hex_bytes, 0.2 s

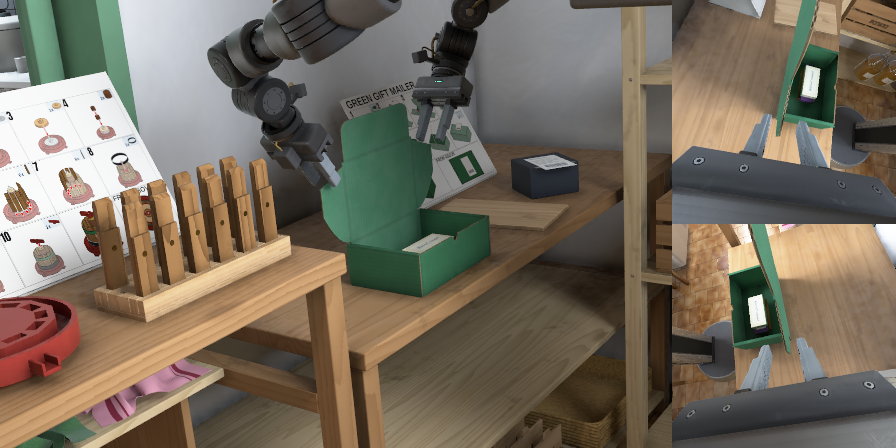R 153 384 1859, -36 80 -49, -79 2 61, 36. L -60 385 1584, 39 80 46, 79 -3 -62, 36. Base. Camera 1331, -3 28 96, 100 10 0

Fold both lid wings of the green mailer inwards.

7847FF916800800800ACA79280290B800800800ACA800800800
